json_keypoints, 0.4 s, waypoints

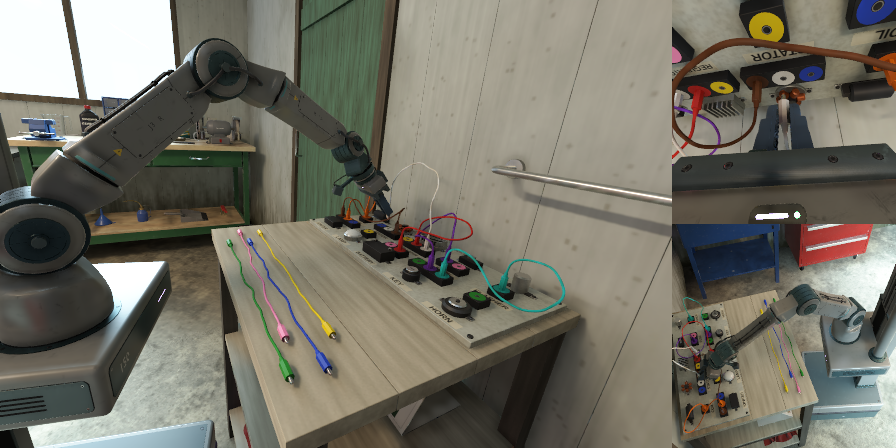R 749 274 89, 62 6 -78, -11 99 -2, 12. Base. Camera 386 -521 318, 24 92 -31, 97 -23 7
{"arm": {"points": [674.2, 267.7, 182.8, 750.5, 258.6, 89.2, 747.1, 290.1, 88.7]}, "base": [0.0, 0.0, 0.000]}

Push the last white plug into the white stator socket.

{"arm": {"points": [682.6, 268.9, 164.0, 758.4, 265.6, 70.5, 756.2, 285.6, 70.2]}, "base": [0.1, 0.0, 0.000]}
